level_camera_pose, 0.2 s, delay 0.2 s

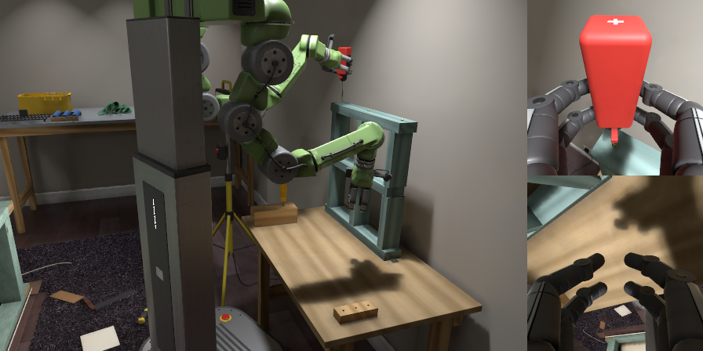R 312 516 1256, -5 98 20, -17 19 -97, 20, tips 19 -19 147, 18 18 147, -18 18 146, -18 -18 146. L 327 98 1711, 65 33 69, 73 0 -69, 35, tips 19 25 146, 18 -26 146, -18 -26 146, -18 25 146. Base. Camera 743, 0 31 95, 100 -1 0
R578629564495598520483519403020t500500500i500500500m500500500r500500500 L582524678565533569573500431035t500500500i500500500m500500500r500500500 B500500500

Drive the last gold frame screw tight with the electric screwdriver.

R578629564494598520483519403020i500501500 L582528678564535568573500431021t499470486i499540481m500539481r499460480
